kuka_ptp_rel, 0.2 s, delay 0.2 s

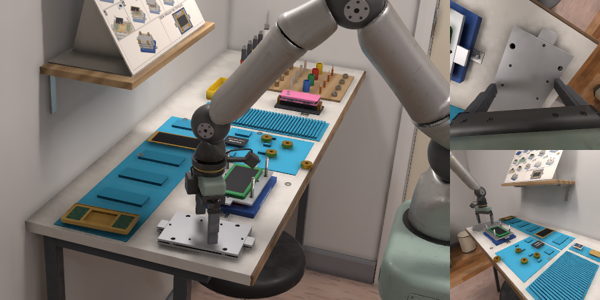R joints -28 34 -15 111 14 36 152, 502 131 35, 0 0 -100, -54 84 0, 107. Torso joints 536. Camera 67 1387 839, 28 -86 -43, -94 -33 5

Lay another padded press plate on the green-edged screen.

PTP_REL {A1 0.06, A2 0.20, A3 0.03, A4 -0.14, A5 0.06, A6 -0.05, A7 -0.06}
